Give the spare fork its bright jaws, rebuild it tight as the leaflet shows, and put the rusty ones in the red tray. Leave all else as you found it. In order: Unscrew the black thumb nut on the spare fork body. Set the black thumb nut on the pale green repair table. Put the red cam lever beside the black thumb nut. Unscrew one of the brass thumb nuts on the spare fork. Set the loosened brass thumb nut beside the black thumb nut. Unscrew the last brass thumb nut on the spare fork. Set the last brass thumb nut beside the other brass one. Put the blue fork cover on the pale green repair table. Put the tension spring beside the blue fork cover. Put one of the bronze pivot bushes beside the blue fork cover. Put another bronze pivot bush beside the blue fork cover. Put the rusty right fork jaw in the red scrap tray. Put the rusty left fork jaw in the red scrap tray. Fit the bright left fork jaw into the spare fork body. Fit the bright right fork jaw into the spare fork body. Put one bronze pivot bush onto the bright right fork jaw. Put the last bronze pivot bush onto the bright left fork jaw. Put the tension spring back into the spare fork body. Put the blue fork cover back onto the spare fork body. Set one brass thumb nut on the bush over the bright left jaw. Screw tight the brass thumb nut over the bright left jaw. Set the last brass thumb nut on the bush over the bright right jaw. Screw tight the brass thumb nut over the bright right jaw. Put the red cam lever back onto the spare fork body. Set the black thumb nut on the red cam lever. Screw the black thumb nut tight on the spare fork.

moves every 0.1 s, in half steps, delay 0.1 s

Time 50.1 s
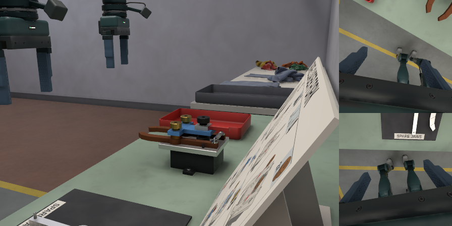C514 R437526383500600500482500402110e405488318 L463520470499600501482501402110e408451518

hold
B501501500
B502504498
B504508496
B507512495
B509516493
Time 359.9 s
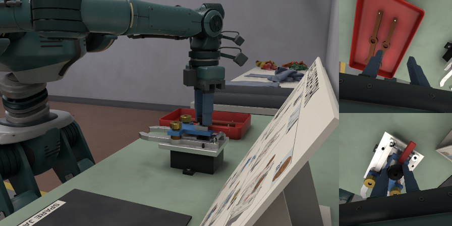C514 R519549420500600500532500405029e456490381 L532540486500600500470500404051e508485557

R500500500500574500500
R500500500500606500500
R500500500500616500500
R500500500500618500500
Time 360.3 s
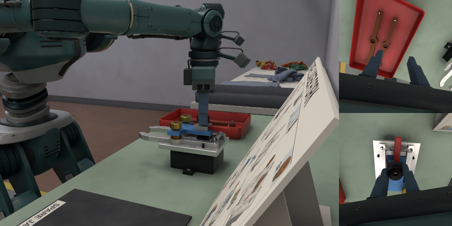C514 R519549420500600500474500403029e456490381 L532540486500600500470500404051e508485557

R500500500500618500500
R500500500500618500500
R500500500500618500500
R500500500500618503500
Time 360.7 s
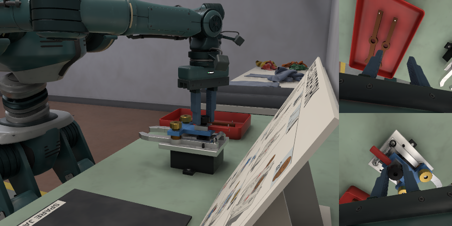C514 R519549420501600500409501459029e455490380 L532540486500600500470500404051e508485557

R500500500500620503500
R500500500500620500500
R500500500499618501500
R500500500500618503500
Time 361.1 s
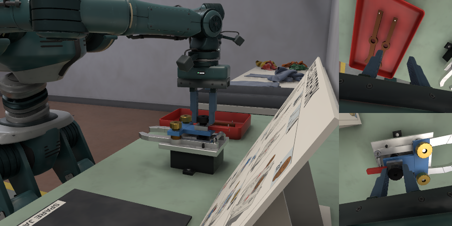C514 R519549420501600500411500546029e455490380 L532540486500600500470500404051e508485557

R500500500501618501500
R500500500501618501500
R500500500501618501500
R500500500501618501500
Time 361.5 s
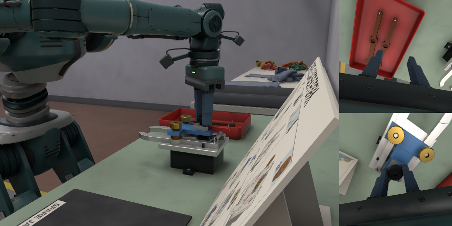C514 R519549420501600500479500598029e456490380 L532540486500600500470500404051e508485557

R500500500501618501500
R500500500501618501500
R500500500501620501500
R500500500501620501500
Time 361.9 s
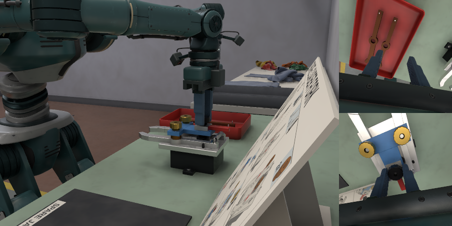C514 R519549420500600500563500578029e456490381 L532540486500600500470500404051e508485557

R500500500500618500500e501492501 Le500500500
R500500500500618500500
R500500500500618500500
R500500500500592500500
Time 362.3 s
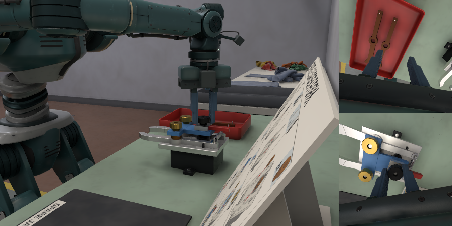C514 R519549420500600500600500499029e456489381 L532540486500600500470500404051e508485557

R500500500500544500500
hold
hold
R500500500500450500511
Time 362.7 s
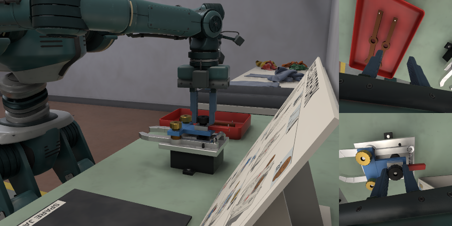C514 R519549420501600500595499469029e456489381 L532540486500600500470500404051e508485557

R500500500500402500500
R500500500500384500500
R500500500500382500500
R500500500500382500500
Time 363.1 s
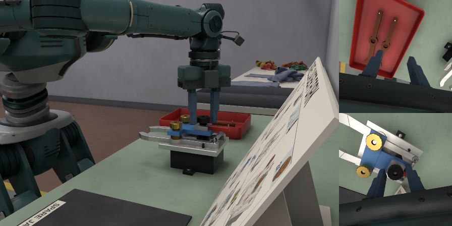C514 R519549420500600500593500537040e456489381 L532540486500600500470500404051e508485557

R500500500500382500500
R500500500500382500500
R500500500501382499500
R500500500501382499500
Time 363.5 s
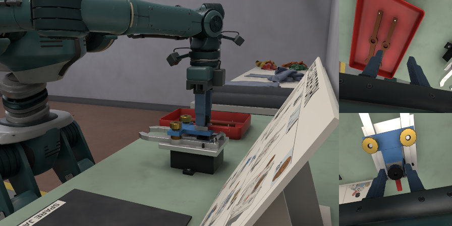C514 R519549420500600500530500596040e456490381 L532540486500600500470500404051e508485557

R500500500500382500500
R501500501500380500500
R501500501501380499500
R500500500501382499500
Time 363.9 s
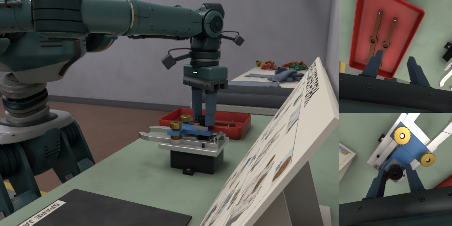C514 R519549421500600500444500583040e456490381 L532540486500600500470500404051e508485557

R499500499500382497500
R500500500499382499500
R500500500500382500500
R500500500500382500500
